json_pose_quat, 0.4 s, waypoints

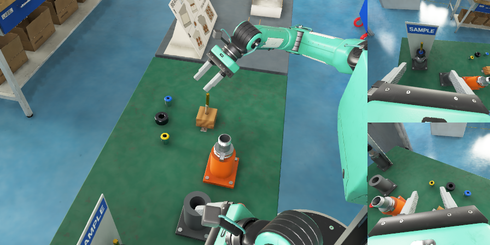R 572 -197 240, 60 51 -62, 65 -76 0, 56. L 486 390 362, 71 -18 -68, -21 -98 3, 110. Base. Camera 429 635 943, 17 -66 -73, -97 -23 -2
{"right": {"position": [0.572, -0.197, 0.240], "rotation": [0.150, -0.845, -0.309, -0.410], "gripper": 0.056}, "left": {"position": [0.486, 0.390, 0.362], "rotation": [0.059, 0.913, -0.092, 0.394], "gripper": 0.110}, "base": [0.000, 0.000, 0.000]}

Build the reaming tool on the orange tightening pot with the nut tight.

{"right": {"position": [0.652, -0.288, 0.153], "rotation": [0.116, -0.867, -0.238, -0.422]}, "left": {"rotation": [0.058, 0.913, -0.092, 0.394]}}
